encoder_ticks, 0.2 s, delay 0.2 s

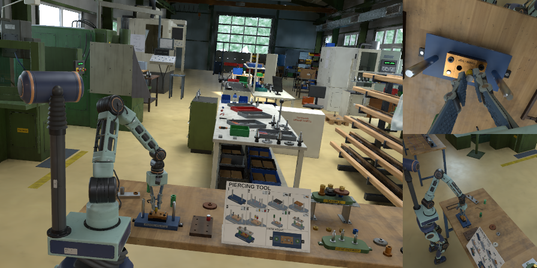R joints -17 26 -49 126 31 39 98, 377 -170 102, 2 -1 -100, -47 88 -2, 15. Torso joints 399. Base. Camera -1326 -420 906, 97 3 -23, 5 -100 8
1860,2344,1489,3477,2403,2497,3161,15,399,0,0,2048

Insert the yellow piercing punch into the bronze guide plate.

1874,2357,1505,3481,2421,2483,3146,8,399,0,0,2048
